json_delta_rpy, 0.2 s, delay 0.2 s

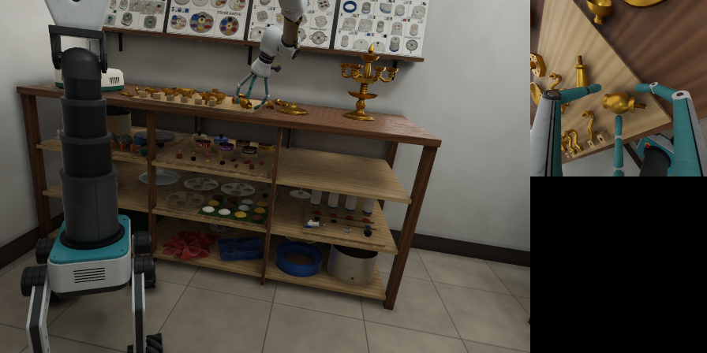R 254 -595 841, 48 13 -86, -86 28 -44, 75, tips 0 -45 200, 37 21 199, -39 22 200. Base. Camera -1129 -148 1016, 87 -36 -33, -34 -93 10

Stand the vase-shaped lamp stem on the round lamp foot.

{"arm": {"grip": 0.39, "thumb": {"thumb_x": 0.0, "thumb_y": 5.2, "thumb_z": 0.0}, "index": {"index_x": -7.0, "index_y": -3.9, "index_z": 0.0}, "middle": {"middle_x": 4.3, "middle_y": -3.2, "middle_z": 0.0}}}
